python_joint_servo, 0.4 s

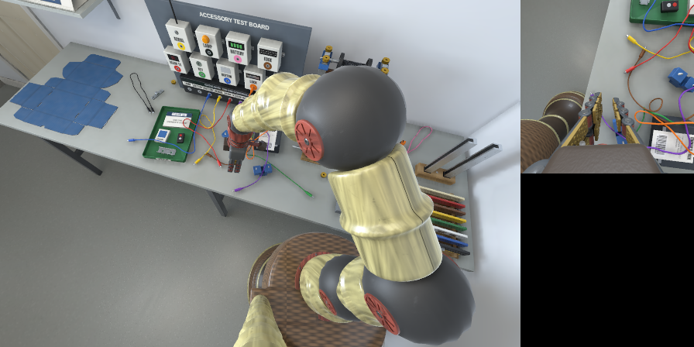R joints -33 1 47 95 17 33 -73, 431 319 139, -1 19 -98, 100 4 -1, 22. Torso joints 190. Base. Camera 37 198 909, 43 2 -90, 5 -100 0
arm.servo_j([-0.582, 0.012, 0.814, 1.660, 0.305, 0.581, -1.282])
arm.gripper.move(0.022)
torso.move(0.190)
base.move(0.000, 0.000, 0.000)

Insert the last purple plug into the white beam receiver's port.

arm.servo_j([-0.638, 0.004, 0.898, 1.671, 0.366, 0.555, -1.669])
